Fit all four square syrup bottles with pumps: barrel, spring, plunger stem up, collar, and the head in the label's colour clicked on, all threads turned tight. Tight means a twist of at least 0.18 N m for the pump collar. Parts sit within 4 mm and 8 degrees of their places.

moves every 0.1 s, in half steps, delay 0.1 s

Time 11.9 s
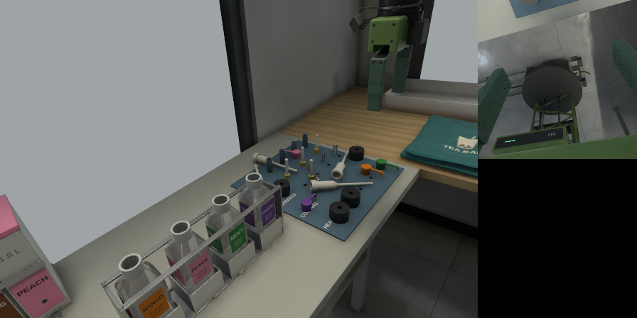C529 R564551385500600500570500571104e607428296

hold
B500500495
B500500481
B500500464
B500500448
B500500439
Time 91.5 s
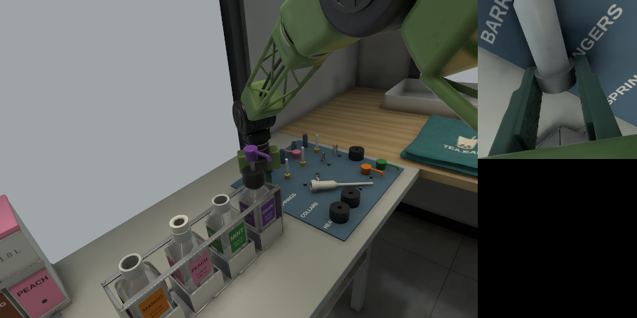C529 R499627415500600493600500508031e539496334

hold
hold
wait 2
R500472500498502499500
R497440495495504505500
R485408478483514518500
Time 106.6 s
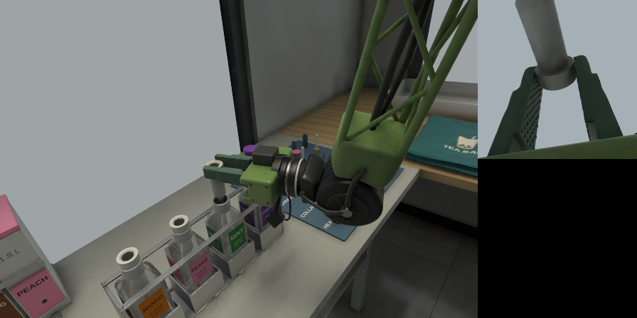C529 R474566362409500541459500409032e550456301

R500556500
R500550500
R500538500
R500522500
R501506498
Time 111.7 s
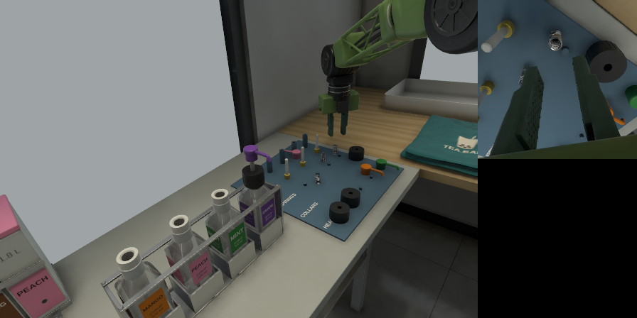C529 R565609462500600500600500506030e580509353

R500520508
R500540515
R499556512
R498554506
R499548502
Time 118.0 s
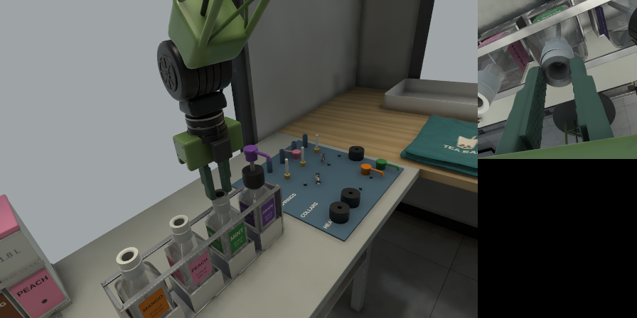C529 R479583360499600500579501561025e536452286

R527426530500508500500
R540424552500510500505
R558436571500512500500
R569454584500512500500
R575480592501512498500
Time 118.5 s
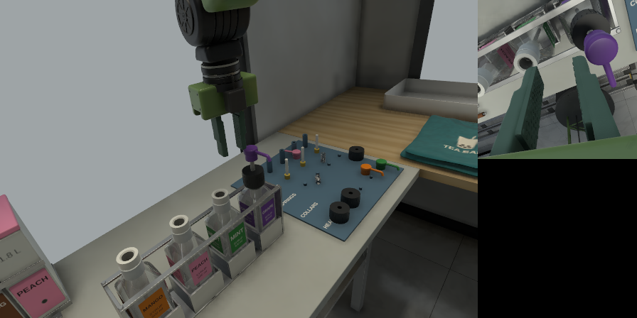C529 R489565373499600500584501554030e544448286

R577498594501512498500
R577514594500512500500
R577524594500512500500
R575530592500512500500
R573538592500514500500
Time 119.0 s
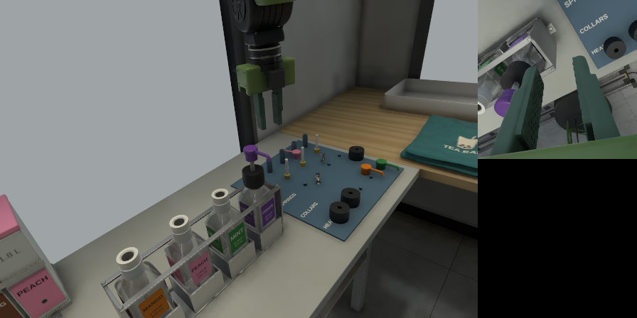C529 R509566398500600499590501544030e553455301

R572546589501514498500
R572548587502512499500
R568552586502512501500
R568556586502512501500
R567562584500512500500
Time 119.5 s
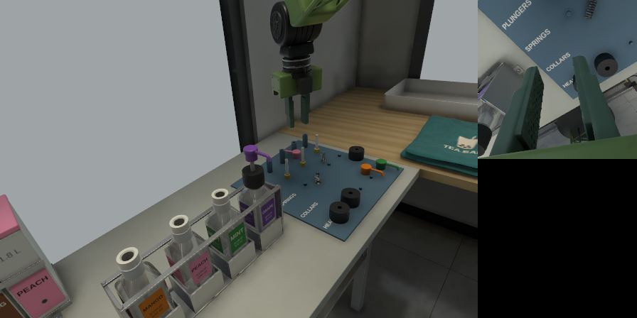C529 R526577419500600500594501534030e561468319

R566564579500512500500
R564570579502512499500
R563574576502512499500
R556576569500512500500
R550574561500512500500
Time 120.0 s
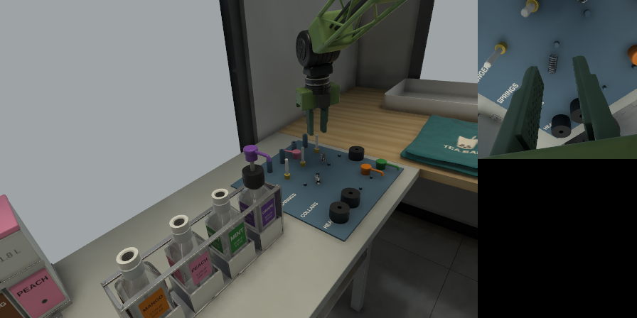C529 R545597443500600499597500523030e568487337

R534560544502510501500
R522544526
R509522513
hold
hold
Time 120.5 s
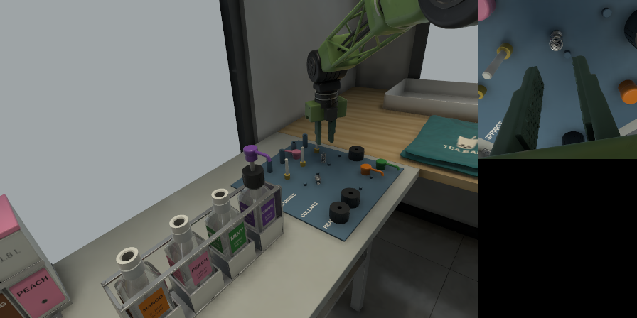C529 R552609451499600500599501517030e573500347

hold
R500518506500502500500
R498538514
R498556514
R498556506501500498500
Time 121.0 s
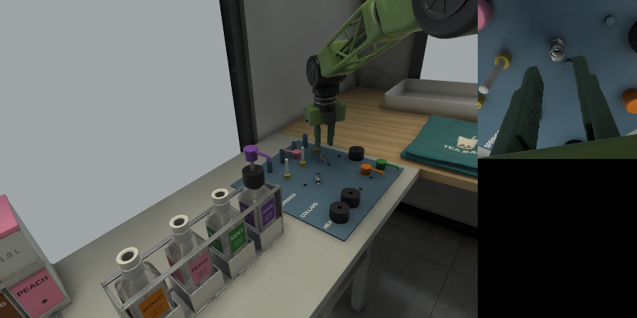C529 R552614453499600500599501516030e572503349

R499546502
R500534500500500500500
R502520501
R500508500
hold
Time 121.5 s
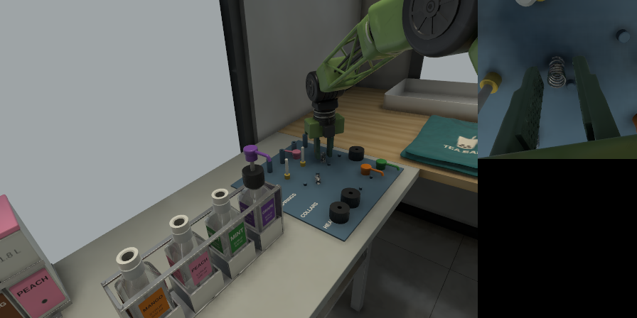C529 R552624454500600500599500516030e572509352

R500498500500500500482
hold
hold
hold
hold
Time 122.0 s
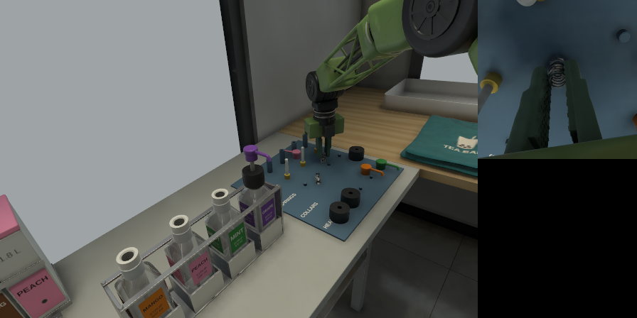C529 R552624454500600500599500516015e572509352

hold
R496472499500500500495
R488444497500498500500
R463420484500492500500
R436418469500488500500
R420418452500486500500
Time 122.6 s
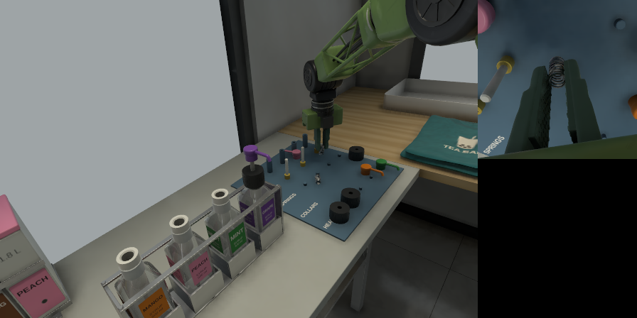C529 R549614452500600500598500519015e570503349

R417426439500486500500
R415438428498486499500
R415442420498486499500
R416448418500486500500
R417452414500486500500
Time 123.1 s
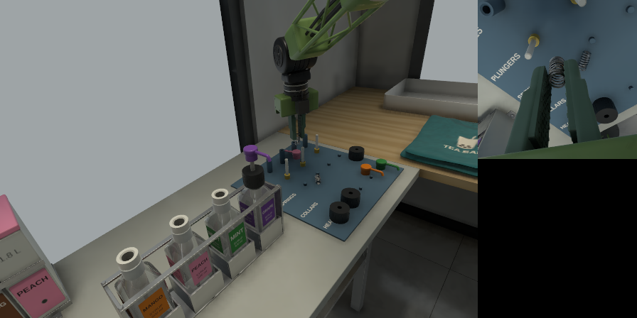C529 R527595436500600500595500531015e559486334

R418458410498486499500
R419462408498486501500
R419464406498486501500
R421464405500486500500
R422470403500484500500
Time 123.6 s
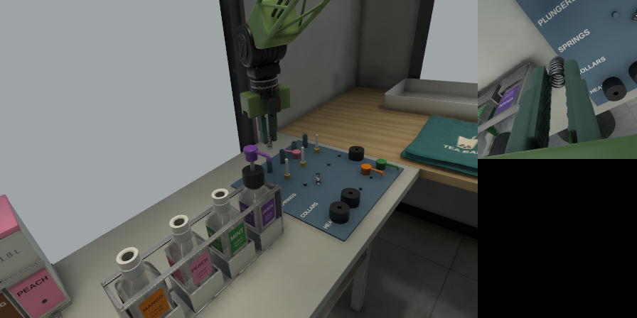C529 R505584412500600500590500543015e548471317

R422472401498484499500
R423474399498486499500
R425478398500486500500
R428480394499486502500
R428482394498486501500
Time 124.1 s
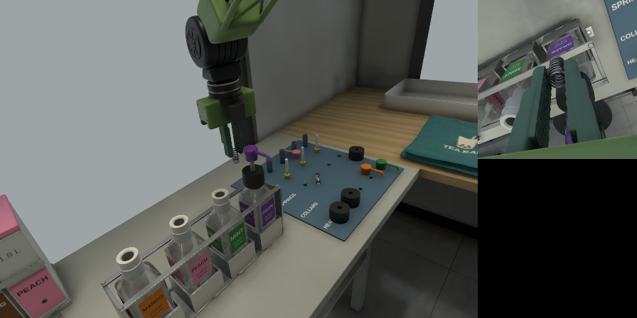C529 R484577385501600500583499555015e539459298

R431486393498486499500
R436490390500486500500
R443494392500486500500
R452500399498488499500
R465504419498490499500
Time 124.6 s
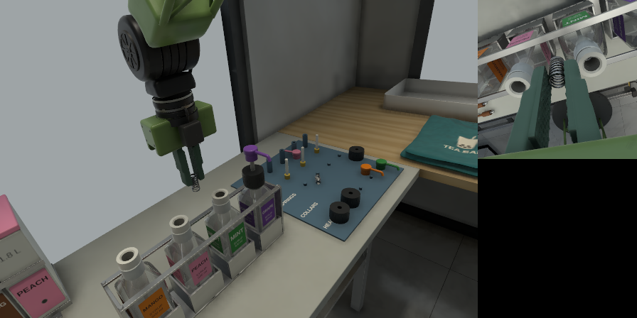C529 R467573356500600501575499566015e532451280

R480506443500492500500
R491504471
hold
hold
hold
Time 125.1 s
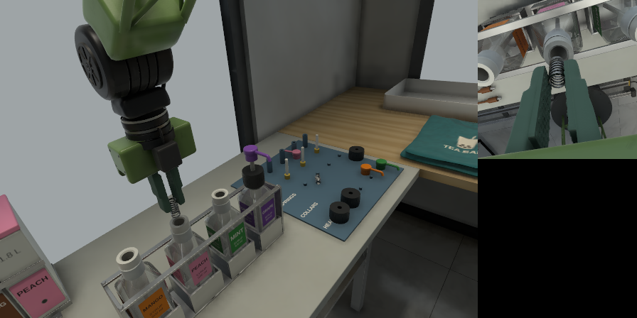C529 R462574343501600500572499570015e530448273

R502518501
R501536502499500502500
R499542502
R500534500
R500520500
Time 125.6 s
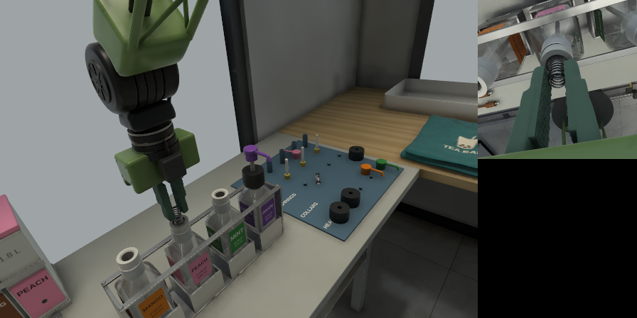C529 R462580343500600500571500570015e528450275

hold
hold
hold
R500500500500500500510
hold
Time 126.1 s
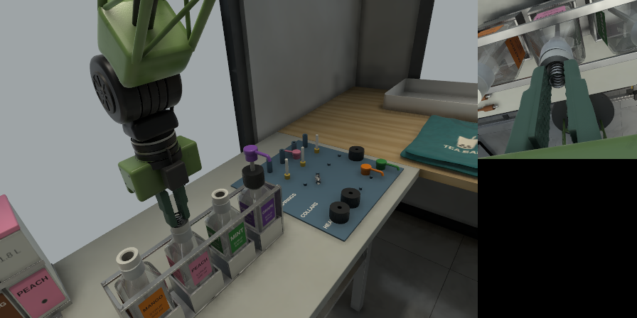C529 R462583343500600500572500570015e527451276

hold
hold
hold
hold
R501476502500502500500
R508448508498506499500
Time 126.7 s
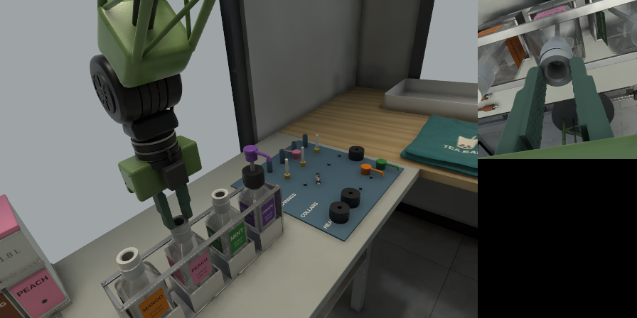C529 R462582343500600500572500570025e527451276

R528428526500512500500
R550426546500518500500
R568434563500522500500
R577452576500522500500
R583472584500522500500
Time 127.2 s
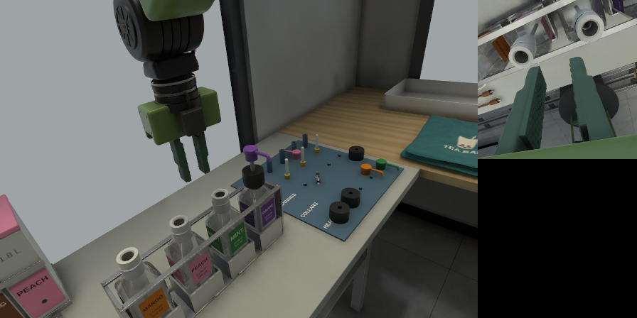C529 R474565354500600500581501559025e537445276

R588482583501522498500
R587494585501522498500
R585506584500522500500
R587518585500522500500
R586530582500522500500
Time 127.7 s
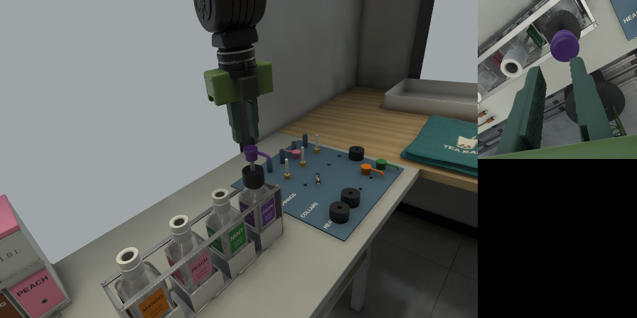C529 R497562377499600499591501541025e549447286

R582540581501522498500
R581546579502522499500
R577558576502522501500
R574566571500522500500
R569574568500522500500
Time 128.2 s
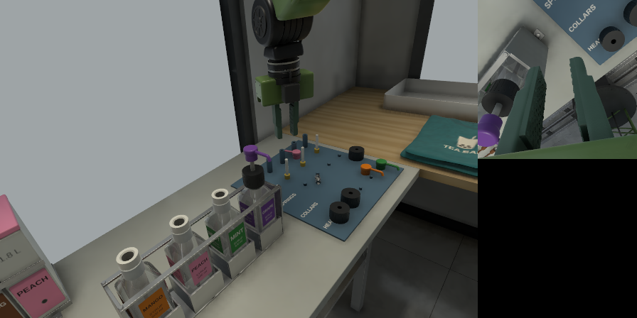C529 R516573396499600500597501523025e557455302

R566580563501522498500
R563586560502522499500
R556592556502522501500
R549590548500520500500
R543582540500518500500
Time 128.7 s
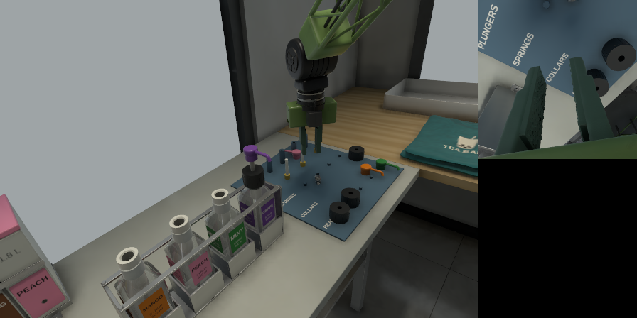C529 R535597414499600499600501501025e563469320

R531568531502514501500
R522548520502510501500
R512526511501506498500
hold
hold
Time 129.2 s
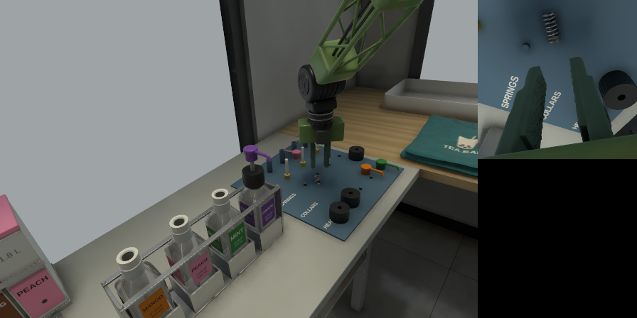C529 R541611420500600500600500491025e566479330

hold
R500526508
R500550515
R500566515
R500560506
